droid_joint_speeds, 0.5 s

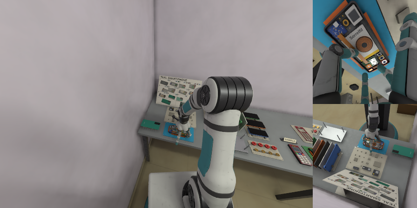R joints 2 24 125 -13 32 115, 475 -44 24, -2 -12 -99, -27 -95 12, 68, tips 0 -38 143, 113 -37 129, 26 36 146, -26 36 146, -111 -36 131. Torso joints 633. Base. Camera 21 186 780, 73 -2 -69, -3 -100 0

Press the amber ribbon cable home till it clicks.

[-0.01, -0.15, 0.01, 0.06, 0.13, -0.06, 0.61, 0.000, 0.017, -0.016, 0.000, 0.000, 0.000, -0.006, -0.010, -0.012, 0.006, -0.010, -0.012, 0.000, 0.000, 0.000, 0.001, 0.000, 0.000, -0.002]
